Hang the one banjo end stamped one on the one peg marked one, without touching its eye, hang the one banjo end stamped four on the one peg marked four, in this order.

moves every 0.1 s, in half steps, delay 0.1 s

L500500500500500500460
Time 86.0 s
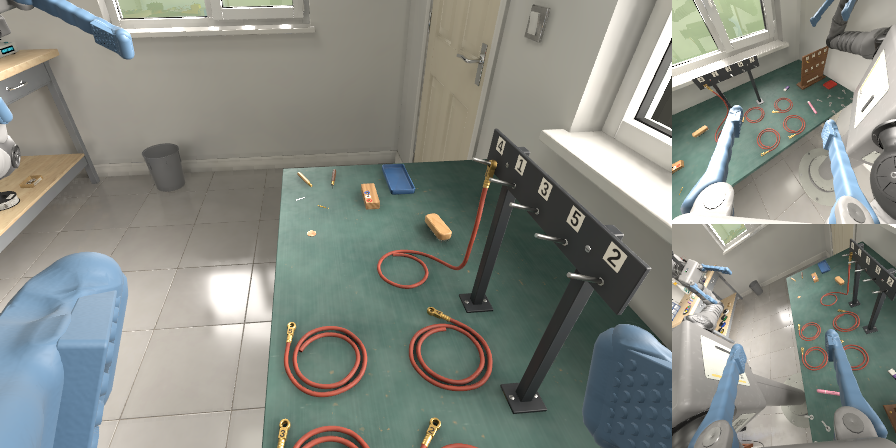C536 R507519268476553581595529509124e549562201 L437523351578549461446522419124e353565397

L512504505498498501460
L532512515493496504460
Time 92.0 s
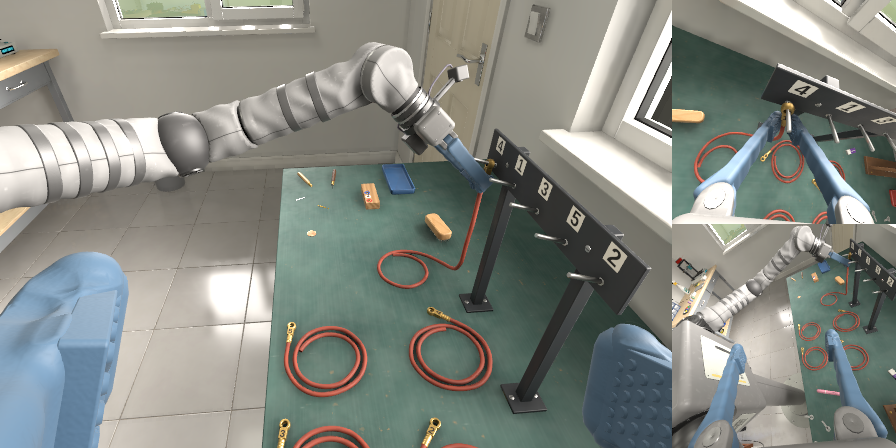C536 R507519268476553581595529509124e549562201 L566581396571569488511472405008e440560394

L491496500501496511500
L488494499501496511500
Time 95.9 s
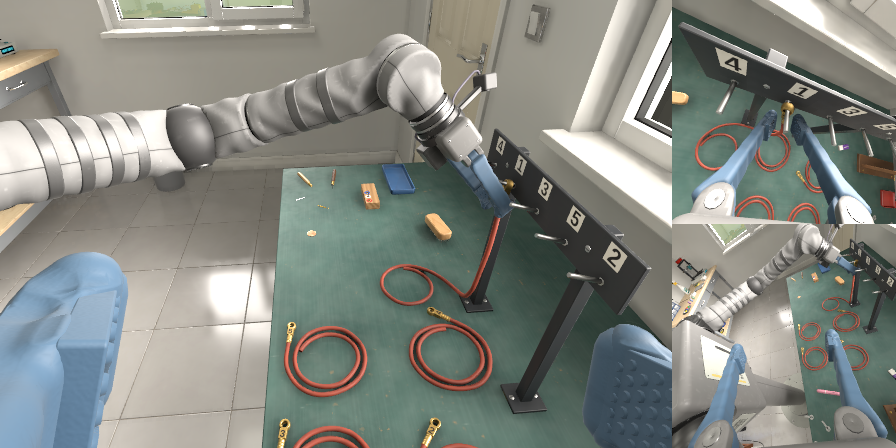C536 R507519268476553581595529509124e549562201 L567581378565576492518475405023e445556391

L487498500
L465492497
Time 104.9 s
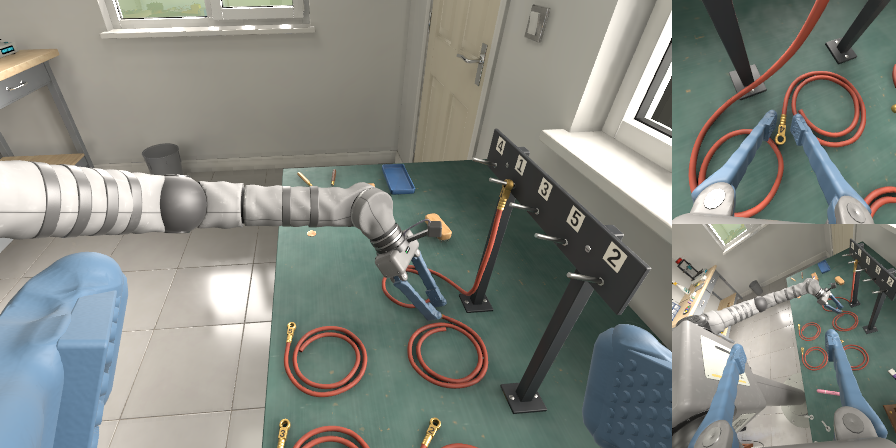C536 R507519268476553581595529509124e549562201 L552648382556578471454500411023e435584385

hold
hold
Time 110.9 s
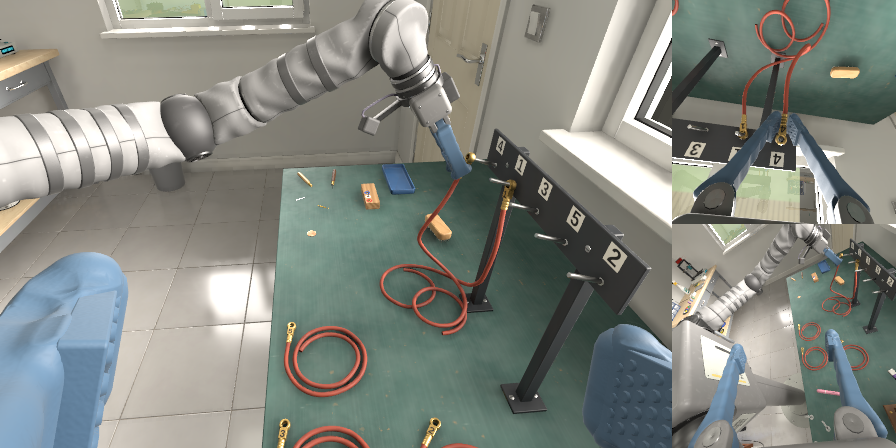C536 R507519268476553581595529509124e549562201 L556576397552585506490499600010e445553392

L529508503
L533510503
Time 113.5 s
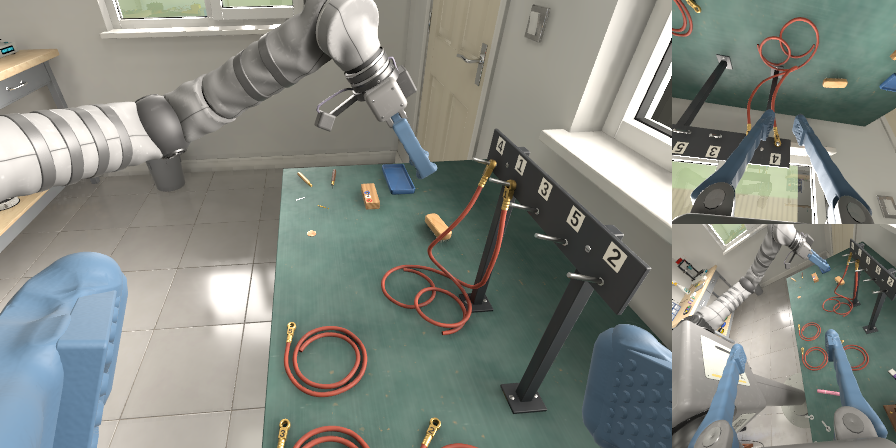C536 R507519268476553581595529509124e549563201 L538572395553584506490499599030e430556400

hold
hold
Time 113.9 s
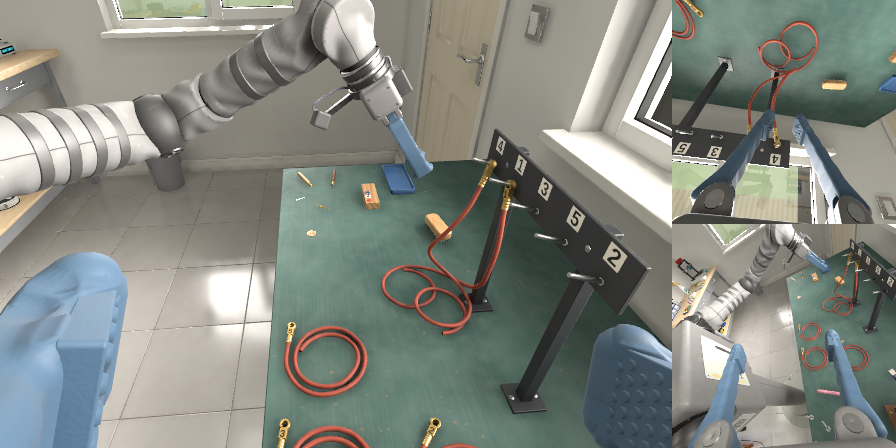C536 R507519268476553581595529509124e549562201 L537572395553585506490499600030e429555401

hold
hold
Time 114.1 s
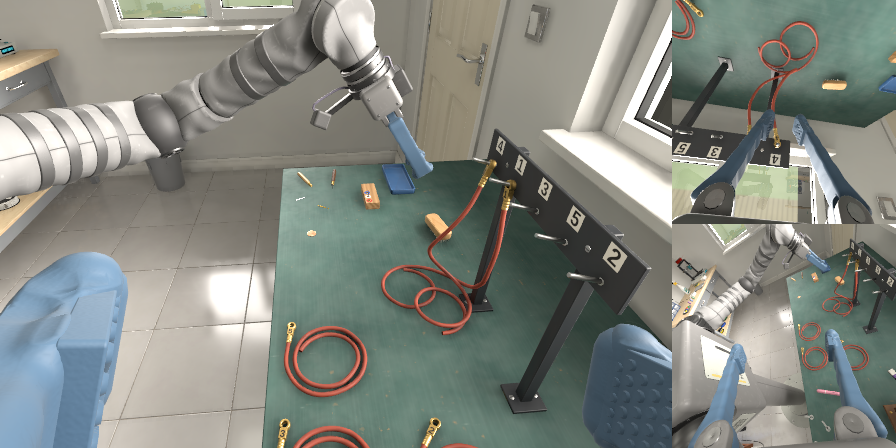C536 R507519268476553581595529509124e549562201 L537572395553585506490499600030e429555400

hold
hold
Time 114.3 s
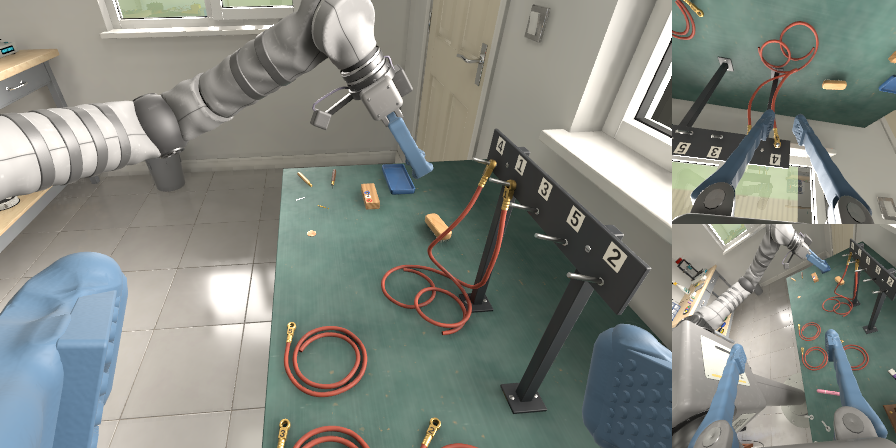C536 R507519268476553581595529509124e549562201 L537572395553585506490499600030e429555400

hold
hold
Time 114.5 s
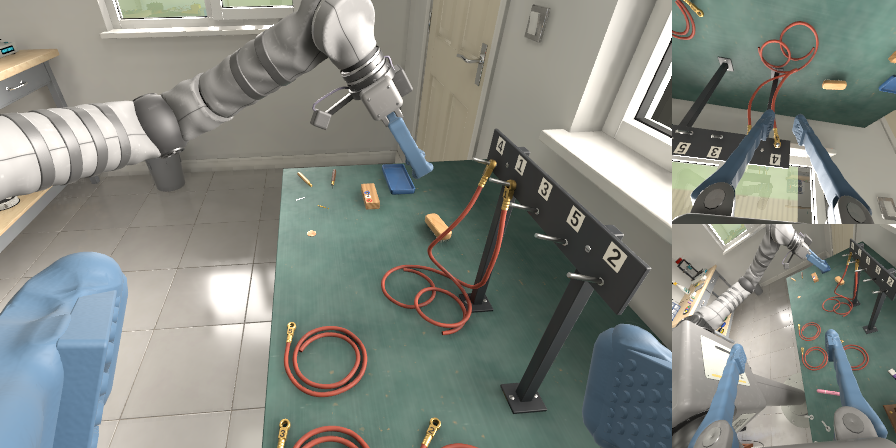C536 R507519268476553581595529509124e549562201 L537572395553585506490499600030e429555400

done
